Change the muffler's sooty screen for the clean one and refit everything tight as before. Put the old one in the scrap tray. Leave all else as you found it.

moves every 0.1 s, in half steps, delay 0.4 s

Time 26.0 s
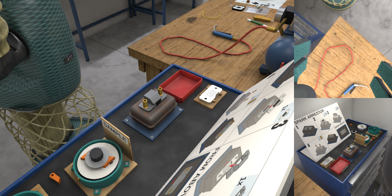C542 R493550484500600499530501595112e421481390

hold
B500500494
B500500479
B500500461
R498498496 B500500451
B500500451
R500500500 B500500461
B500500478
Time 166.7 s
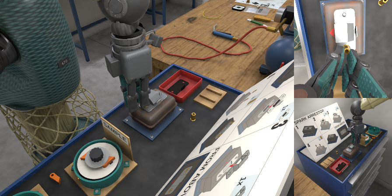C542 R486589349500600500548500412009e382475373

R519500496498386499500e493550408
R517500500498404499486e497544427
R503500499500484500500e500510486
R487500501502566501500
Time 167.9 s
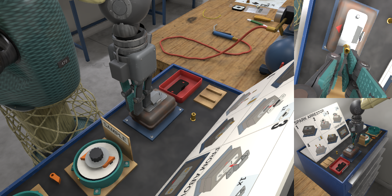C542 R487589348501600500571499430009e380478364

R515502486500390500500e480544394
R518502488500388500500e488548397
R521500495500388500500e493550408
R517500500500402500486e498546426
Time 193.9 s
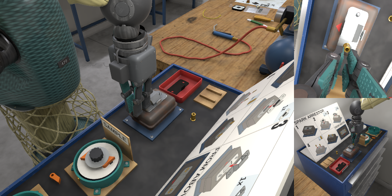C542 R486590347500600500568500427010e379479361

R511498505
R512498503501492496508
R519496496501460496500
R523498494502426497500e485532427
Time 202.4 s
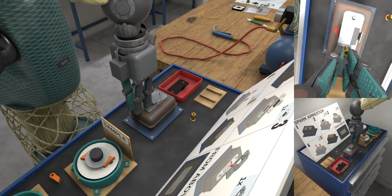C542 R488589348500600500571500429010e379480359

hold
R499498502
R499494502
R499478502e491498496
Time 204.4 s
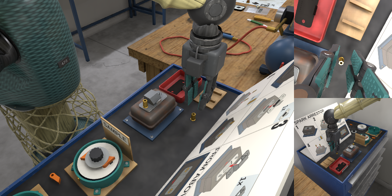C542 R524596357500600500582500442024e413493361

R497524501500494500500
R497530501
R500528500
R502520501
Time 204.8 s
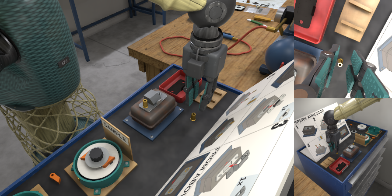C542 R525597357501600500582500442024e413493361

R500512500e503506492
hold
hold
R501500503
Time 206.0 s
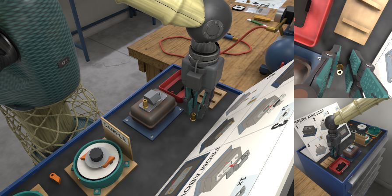C542 R524604357501600500583500445020e415496359

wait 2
R502488501
R501468503
R491448506500496500500
R478434511500492500500e462476503
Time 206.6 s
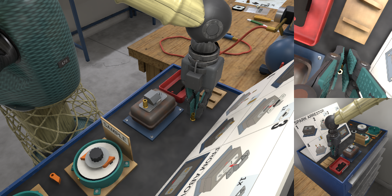C542 R524604357501600500583500445009e415496359

R461430517500488500500e447470500
R444430525500484500500e435466499
R432444531501480503500e429466497
R426464534501478503500e430472493
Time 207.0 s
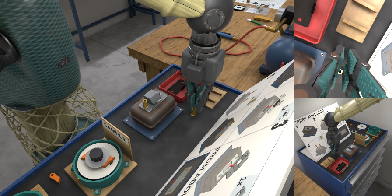C542 R524598358501600500584500446009e412493360

R436490529501480503500e442480492
R455512520502486501500e467492492
R477524513502492501500e488500492
R491520506e499502494
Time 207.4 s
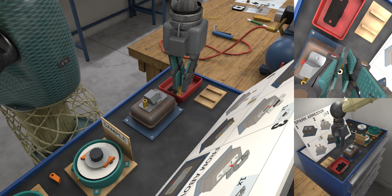C542 R512584362501600500590499456009e398486360

R497510501e502502497
Re501500498
hold
hold
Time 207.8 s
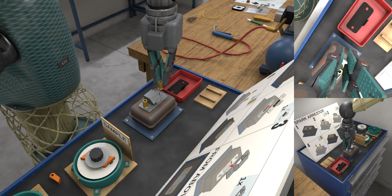C542 R502585367501600501594500466009e390483359

hold
R501500503
hold
R502500504
R501500503
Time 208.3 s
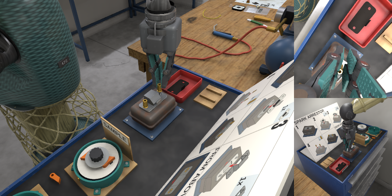C542 R502586367500600501594500466009e390484358

R501500503
hold
hold
R500504500
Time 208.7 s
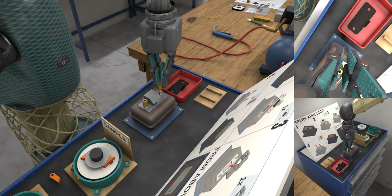C542 R502586367500600501594500466009e390484358

R501508498
R501510498
R500508500
R499508502
R502508501500506500500
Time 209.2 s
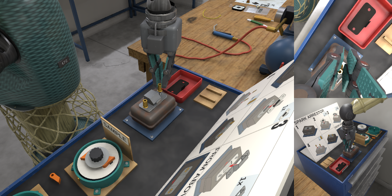C542 R502587367500600501594500466009e391484358

R507506500500540500500e512492528
R513508495500576500500
R514508490500590500500e525480570
R512506489500594500500e526482571
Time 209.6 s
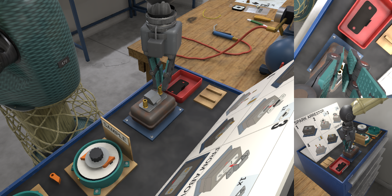C542 R502588367500600500594500466009e391484358

R510506485500594500500e526482576
R507506486498590499500e525486573
R504506491498556499500e515492549
R502506497498520499500
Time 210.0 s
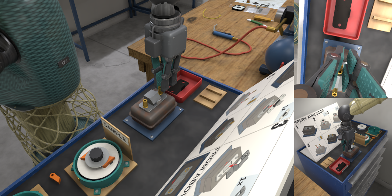C542 R504588365500600501563500422009e395481368

R501500498
R503494499e502494518
Re504496519
hold
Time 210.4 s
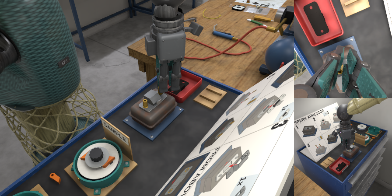C542 R505588363500600501516500401009e399478382

hold
hold
R499498509498452499510
R493500517498406499505e473510426
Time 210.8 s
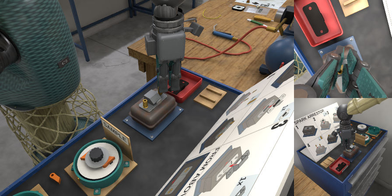C542 R505588363500600500516500401009e399477385

R488502518500388500500e468518405
R485504514500386500500e469524404
R484500513500388500500e471530405
R483500510500404500486e475530420
R496500502500482500500e497508483
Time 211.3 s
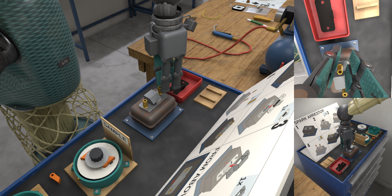C542 R504588365500600500557500418015e395479372

R509500497502566501500
R516500491502608501500e529472585
R513500487500616500500e530474594
R511500484500616500500e532478598
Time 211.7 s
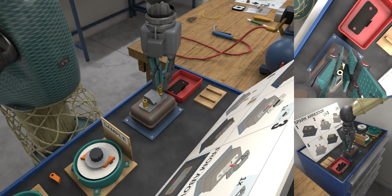C542 R502589367501600500597499474010e391484358

R507500483499610502500e532482595
R502500489497570501500
R499500497497518501510
R497500508497460501505
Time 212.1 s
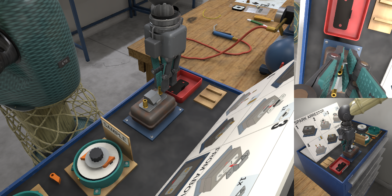C542 R505589365501600501555501416009e397479377

R491500516499414502500e478512434
R488500518500394500500e470518409
R485500514500388500500e470524406
R484500513500388500500e471530408
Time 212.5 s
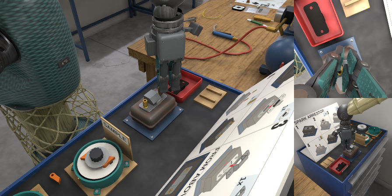C542 R505589363501600500519500402009e399477384

R484500509500404500486e477530421
R497500501500482500500e497506483
R509500497502566501500
R515500493502606501500e529472585
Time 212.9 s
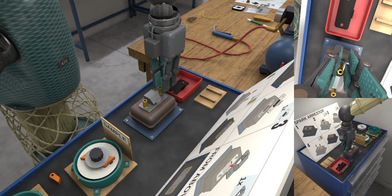C542 R503589367500600500586500449014e392482362

R515500489500616500500e530474594
R511500484500618500500e532478598
R507500483499610502500e530482594
R503500488497570501500
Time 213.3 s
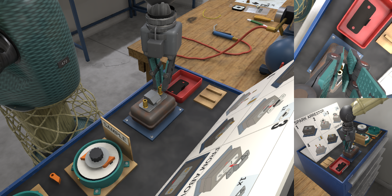C542 R503589367501600500589500455009e392482363

R499500497497518501510
R497500508497460501505
R493500514498414499500e476512433
R489500516500392500500e469520408
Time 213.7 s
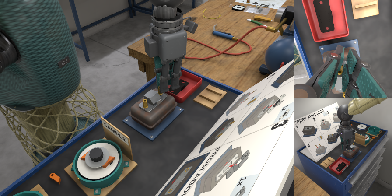C542 R505589364500600501527501404009e398478381

R485500514500388500500e470524406
R484500513500388500500e471528408
R483500510500404500486e477528421
R497500501500482500500e497508483
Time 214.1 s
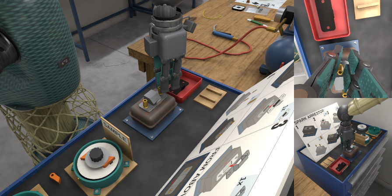C542 R505589365500600500549500413014e397478377

R509500497502566501500
R516500491501608503500e529472585
R515498489500616500500e530474594
R511498484500618500500e531476596
